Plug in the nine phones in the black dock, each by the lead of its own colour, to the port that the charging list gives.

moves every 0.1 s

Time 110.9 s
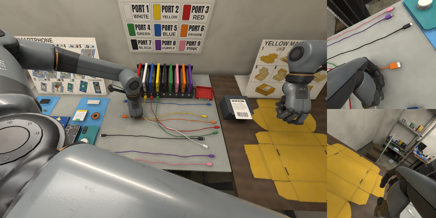C557 R616604310508600499489500401013t517526608i526567609m506544575r487540567e615519259 L460644340482588544478453585000t513458606i524455607m506455563r486458557e403539315 E518558

Lt506488495
hold
L500500500500500500500i499508494
Lt503500501i500496502m500501502r500500501
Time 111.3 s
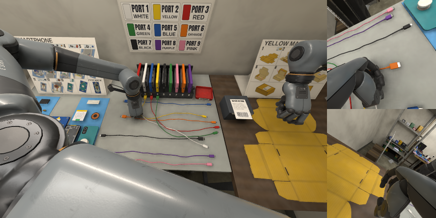C557 R616604310508600499489500401013t517526608i526567609m506544575r487540567e615519259 L460644340482588544478453585000t514457607i524454607m506455563r486458557e403539314 E518558

Lt503501501i500495502m500501506r500501505
Lm500501508r500502507
Lt503495497i500501498
Lt504487493i499510493m500500501r500500501
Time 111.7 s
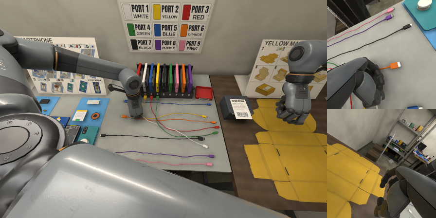C557 R616604310508600499489500401013t517526608i526567609m506544575r487540567e614519259 L460644340482588544478453585000t515459607i524451608m506456571r487460563e403539314 E518558

Lt504488493i499510493m500500498r500499498
Lt503497497i500501497m500500499r500500499
Lt502510501i501488501m500500503r500501503
Lt503516502i502484502m500500505r500501505
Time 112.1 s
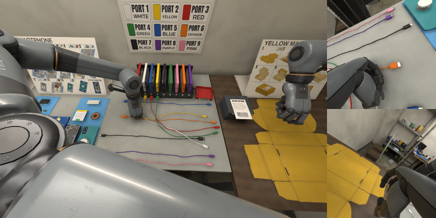C557 R616604310508600499489500401013t517526608i526567609m506544575r487540567e614519259 L460644340482588544478453585000t515461606i524449605m506456572r487460564e403539314 E518558

Lt501515502i502481503
Lt502509501i502482504
Lt501503500i502482504m500500501
Li501483504
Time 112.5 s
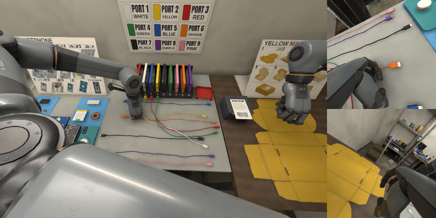C557 R616604310508600499489500401013t517526608i526567609m506544575r487540567e614519259 L460643340482588544478453586009t517473608i525439606m506456575r487460567e403539314 E518558

Lt500499500i501485505
L499508498501500500500i501486505
L498509497502499500500i501486506
L498506497i501485506
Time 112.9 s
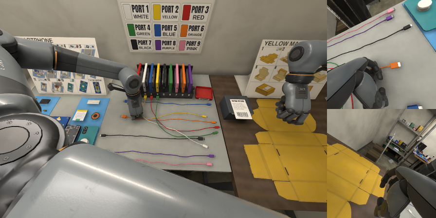C557 R616604310508600499489500401013t517526608i526567609m506544575r487540567e614519260 L460643340482588544478453585009t517472608i525438606m506456575r487460567e403539315 E518558

L498503496i501484507
L497500494500500501500i501484506
L497498493497499503500i501485505
L497496494491498506500i501489503
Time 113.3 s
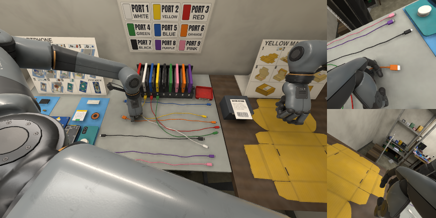C557 R616604310508600499489500401013t517526608i526567609m506544575r487540567e614519259 L459642338479589539478456587015t517472608i526425612m506456575r487460567e403538314 E518558

L498495495486498508500i500496501
L500494496483498509500i499506498
L500495496482498510500i499511497
L499496495482498510500i499510497
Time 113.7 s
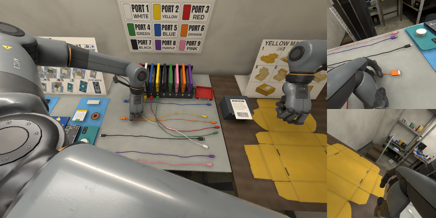C557 R616604309508600499489500401013t517526608i526567609m506544575r487540567e614519259 L458639335466593515480477595013t517472608i526430611m506456575r487460567e409541319 E518558

L499498495482498510500i499506498
L499500496482498510500i500503499
L500501498484498509500
L501502499488498507500
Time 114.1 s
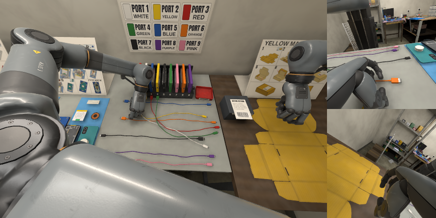C557 R616604309508600499489500401013t517526608i526567609m506544575r487540567e614519259 L458639332453588491479499598010t517472608i526435609m506456575r487460567e418548325 E518558

L500502499493499504500
L500501500
hold
L500500500
hold
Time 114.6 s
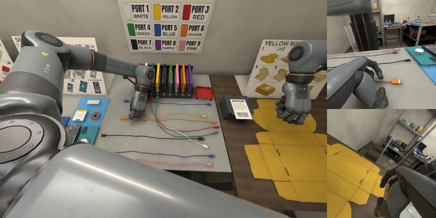C557 R616604310508600499489500401013t517526608i526567609m506544575r487540567e615519259 L458640332451586487479503598010t517472608i526435609m506456575r487460567e421550326 E518558

L498499501
L494495503
L489491506
L483489509499500500500
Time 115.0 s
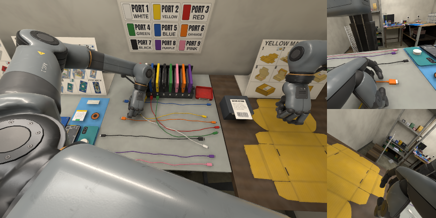C557 R616604309508600499489500401013t517526608i526567609m506544575r487540567e614519259 L456638333451586487479502598010t517472608i526435609m506456575r487460567e419549325 E518558

L479489511
L483493509
L489497506
hold
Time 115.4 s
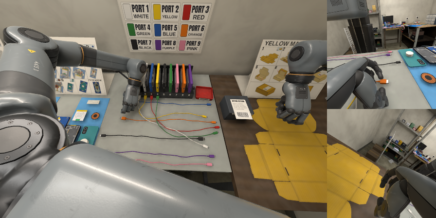C557 R616604309508600499489500401013t517526608i526567609m506544575r487540567e615519259 L448634337451586486479503598010t517472608i526435609m506456575r487460567e416547324 E518558

L499500500
hold
hold
L500501502503501498500t500498500i500503500
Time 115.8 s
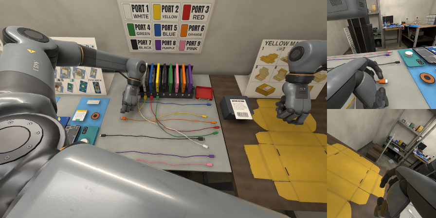C557 R616604309508600499489500401013t517526608i526567609m506544575r487540567e614519259 L448634337451586486479503598010t517472608i526435609m506456575r487460567e416547324 E518558

L500501504508502496500t500500499i500502499
L501503508514502493500t501496498i500506497m500500498r500500498e489486493
L502505512519503490500t500498500i500501500m500500501r500500501
L502506514521503489500t500498499i500503499m500500499r500500499
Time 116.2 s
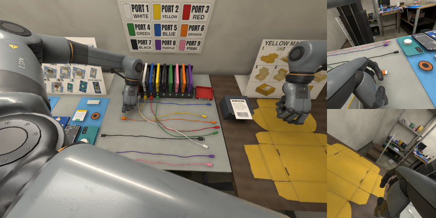C557 R616604309508600499489500401013t517526608i526567609m506544575r487540567e614519259 L449636343462592509482483597005t518469607i525439608m506456575r487460566e412542321 E518558

L501506515521503488500t500501501i500499501m500500501r500500501
L501507516521503488500t500500501i500502500
L501509516520503489500i500499501
L502509516516503491500
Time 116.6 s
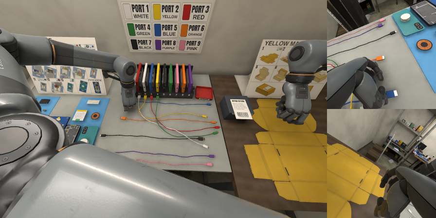C557 R616604310508600499489500401013t517526608i526567609m506544575r487540567e615519259 L450640351478590538481458589005t518469608i525439609m506456575r487460567e404538314 E518558

L502509515512502493500
L501509513
L501509510502501499500i500499500
L501507507
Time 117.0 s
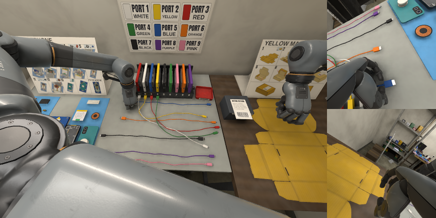C557 R616604310508600499489500401013t517526608i526567609m506544575r487540567e614519259 L451643356483587545480452585005t518469608i525440608m506456575r487460567e403539314 E518558

L500506504
L499506503i500498502
hold
Li500497503
hold
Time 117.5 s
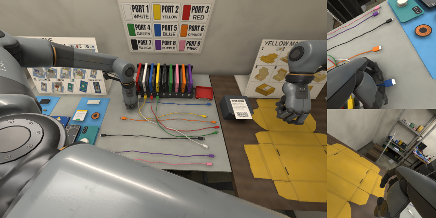C557 R616604310508600500489500401013t517526608i526567609m506544575r487540567e614519260 L451643357483588545480453586005t518469608i525440608m506456575r487460567e403540315 E518558

Lt500497500i500500502
Lt500495500i500503501
Li500504501
Lt500496500i500504501
Lt500497500i500504501
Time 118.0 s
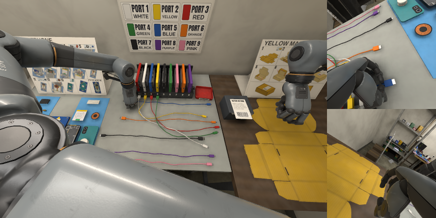C557 R616604310508600499489500401013t517526608i526567609m506544575r487540567e614519259 L451643357483588545480452586000t518464608i525445608m506456575r487460567e403540315 E518558

Lt500497500i500504501
Lt500496500
Lt500496500
Lt500500499
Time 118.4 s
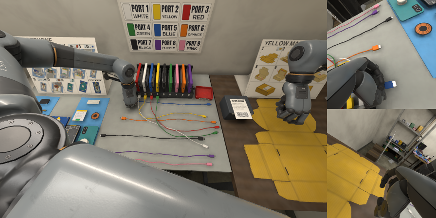C557 R616604310508600499489500401013t517526608i526567609m506544575r487540567e614519259 L451644357483587545480452585000t517461608i524450609m506456575r487460567e403540315 E518558

Lt500498498i500502499m500500498r500500498
Lm500500497r500500497
Lm500500497r500500497
Lm500500497r500500497
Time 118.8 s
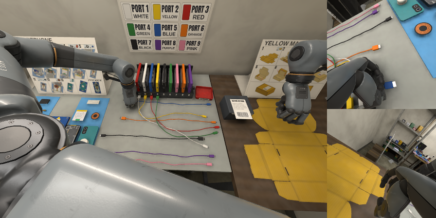C557 R616604310508600499489500401013t517526608i526567609m506544575r487540567e614519259 L451644357483587545480452585000t517461607i524451608m506456572r487460564e403540315 E518558

Lm500500497r500499498
Lr500499498
L499502500
L500502497
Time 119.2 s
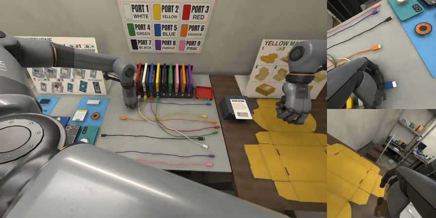C557 R616604310508600499489500401013t517526608i526567609m506544575r487540567e614519259 L451644357483587545480452585000t517461607i524451608m506456569r487459562e403540315 E518558

L501501494
L506498488500499500500t501497499i500501500
L512496484
L517497482
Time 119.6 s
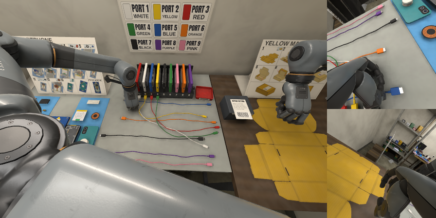C557 R616604309508600499489500401013t517526608i526567609m506544575r487540567e615519259 L455643351483587546480451585000t517461607i524450608m506456569r487459561e403539314 E518558

L519500483
L517504487t501498499i500501499
L512507491i500502499
L507507494t501494497i499505497
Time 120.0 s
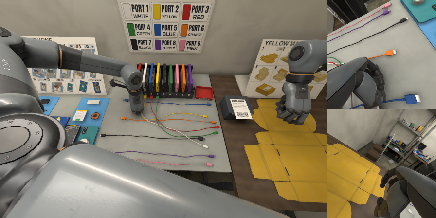C557 R616604310508600499489500401013t517526608i526567609m506544575r487540567e614519259 L461644347482587546480451585000t517462607i524452608m506456569r487459561e405540316 E518558

L503508496t502489495i499508495m500500498r500500499
Lt502486494i499508494m500500497r500499497
Lt503486494m500500497
Lm500500497r500499497
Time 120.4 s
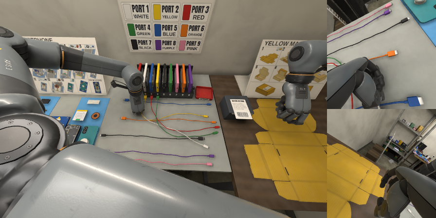C557 R616604310508600499489500401013t517526608i526567609m506544575r487540567e614519259 L461645346482587545480452585000t514460606i524455607m506456566r487458558e406541317 E518558

L500506500i500507494
Lm500499498
hold
Lm500499499
Lr500499499
L500501501500500500500
hold
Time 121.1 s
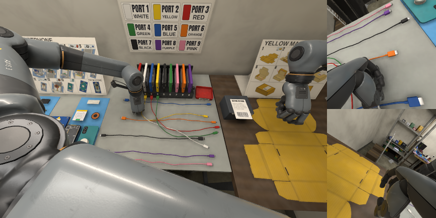C557 R616604310508600499489500401013t517526608i526567609m506544575r487540567e615519259 L461644346483588545480452586000t514459606i524455607m506455564r486457556e406541317 E518558

hold
Lt505489495
L500500500500500500500
hold
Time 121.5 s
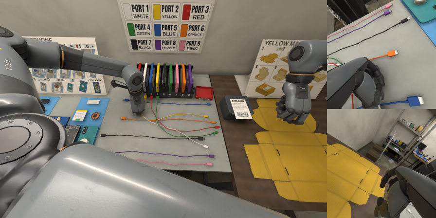C557 R616604310508600499489500401013t517526608i526567609m506544575r487540567e615519259 L461644346483588545480452586000t514459606i524454607m506455564r486457556e406541317 E518558

Lt505489495
hold
R500500499
L500500500t505489495
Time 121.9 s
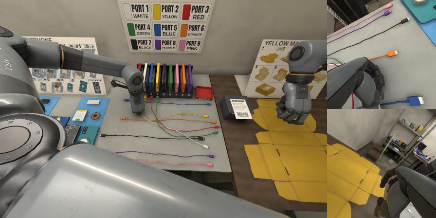C557 R616604309508600499489500401013t517526608i526567609m506544575r487540567e615519259 L462644346483588545480452586000t514458606i524454607m506455564r486457556e406541317 E518558

Li499509494
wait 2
Lt505490495i499508494r500501501
Lt504498498i500499497m500501504r500502504
Lt502510500i501486501m500502507r500502507
Lt501515502i502481502m500500506r500500507
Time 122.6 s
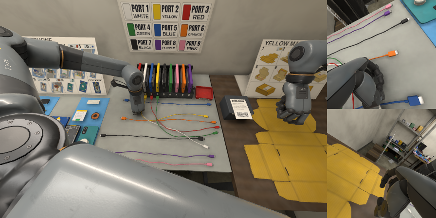C557 R616604309508600499489500401013t517526608i526567609m506544575r487540567e615519259 L462644346483588545480452586000t516463606i524448606m506457569r487459561e406541316 E518558

Lt501514503i501481503m500500506r500500506
Lt502508501i502482503m500500505r500501504
Li502484503
Li501485504m500500502
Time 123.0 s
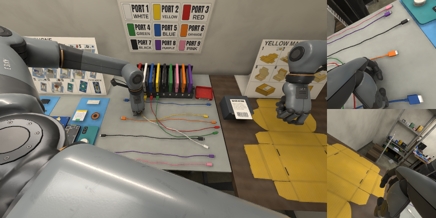C557 R616604309508600499489500401013t517526608i526567609m506544575r487540567e614519259 L462643346483588544480453586010t517473608i525438606m506456574r487460566e405540317 E518558

L499505498t500499500
L498507498501500500500i501487505
L498506496502500500500i501486506
L497502493
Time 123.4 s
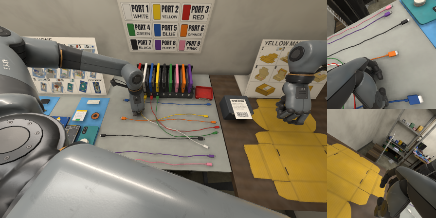C557 R616604309508600499489500401013t517526608i526567609m506544575r487540567e614519259 L461643346483588545480452586010t517472608i526436607m506456575r487460567e405540316 E518558

L497498490499499501500i501486506
L497495489493499504500i501488504
L498493489488499507500
L499491489484498510500i500504499
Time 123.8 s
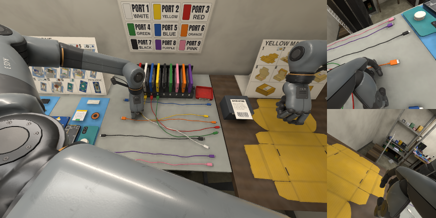C557 R616604309509600499489500401013t517526608i526567609m506544575r487540567e615519259 L460640340476591532482463591016t517472608i527423612m506456575r487460567e406540317 E518558

L500491489481498511500i499510497
L500492489480498511500i499510497
L499495489480497512500
R500500500 L499498491480497512500i500503499
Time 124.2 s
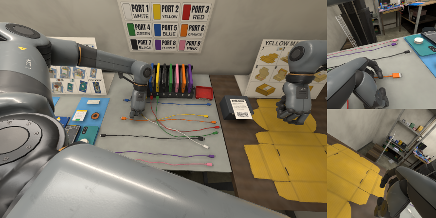C557 R616604309508600499489500401013t517526608i526567609m506544575r487540567e615519259 L459637334459591503482488598011t517472608i526434609m506456575r487460567e414544323 E518558

L500500494482498510500
L500501497488499507500
L500502498493499504500
hold
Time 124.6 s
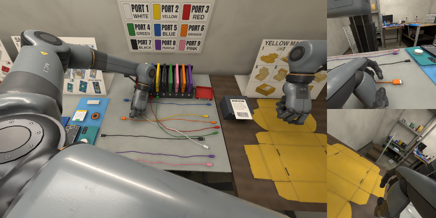C557 R616604309508600499489500401013t517526608i526567609m506544575r487540567e614519259 L459637332451586487481504598010t517472608i526435609m506456575r487460567e421550326 E518558

hold
hold
hold
L495498503500501500500
L488495507500502500500
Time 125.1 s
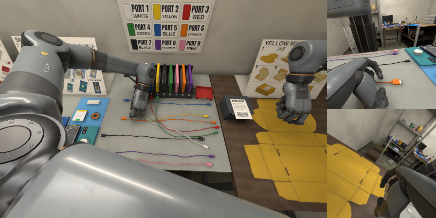C557 R616604309508600499489500401013t517526608i526567609m506544575r487540567e614519259 L458637333451586488481503598010t517472608i526435609m506456575r487460567e421550326 E518558

L480493511500503500500
L475492514500503500500
L480494511500503500500
L487497507500502501500
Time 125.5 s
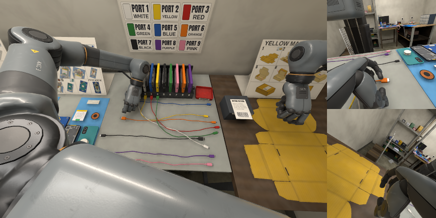C557 R616604309508600499489500401013t517526608i526567609m506544575r487540567e615519259 L450634338451587490486503599010t517472608i526435609m506456575r487460567e418547325 E518558

L494500503
hold
L500500500
hold
L500500501501500500500t500499499i500503500
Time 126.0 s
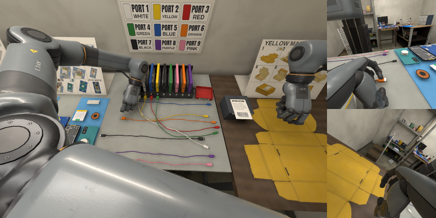C557 R616604309508600499489500401013t517526608i526567609m506544575r487540567e615519259 L448634339450586490486503599010t517472608i526435609m506456575r487460567e418547325 E518558

L500500502504501498500t500500499i500501500
L501501504507501495500t501496498i500504498m500500498r500500498e493490496
L501503508513502491500t500499500i500501500m500499500r500500501
L501505512518503489500t500497499i500504499m500500499r500500499
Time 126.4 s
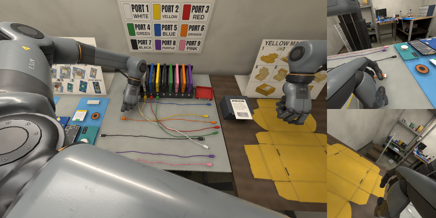C557 R616604309508600499489500401013t517526608i526567609m506544575r487540567e614519259 L448635342456590501488493599006t518470607i525438608m506456574r487460566e414543323 E518558

L501506514520503488500t500500501i500500501m500500501r500500501
L501507515520503487500t500499500i500501500
L501508516520503486500t501495499i500504499m500500498r500500498
L501508516519502487500t500500501i500499501m500500501r500500501
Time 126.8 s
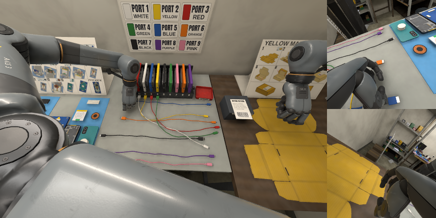C557 R616604309508600499489500401013t517526608i526567609m506544575r487540567e615519259 L450638349475592531488466593003t518468607i525440608m506456574r487460566e405539316 E518558

L501509516515502490500m500500501r500500501
L502509516511502493500
L501509513506501496500
L501509510503500498500
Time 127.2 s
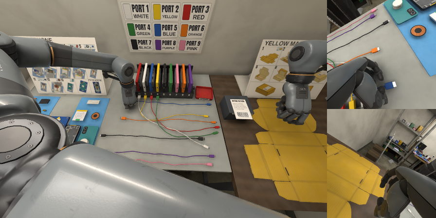C557 R616604309508600499489500401013t517526608i526567609m506544575r487540567e615519259 L451642357485587546486452586005t518469608i525438609m506456575r487460567e402540313 E518558

L501507507
L500506504
Li500498501
L499506503
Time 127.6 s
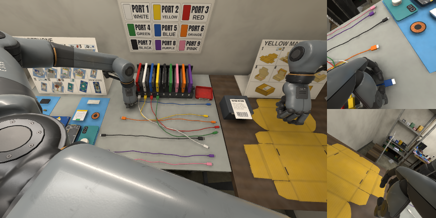C557 R616604310508600500489501401013t517526608i526567609m506544575r487540567e614519260 L451643359486587546485452586004t518469608i525440608m506456575r487460567e403541315 E518558

Li500497502
hold
R500500501 Lt500497500i500500502
Lt500494499i500503501
R499500502 Lt500495500i500504501
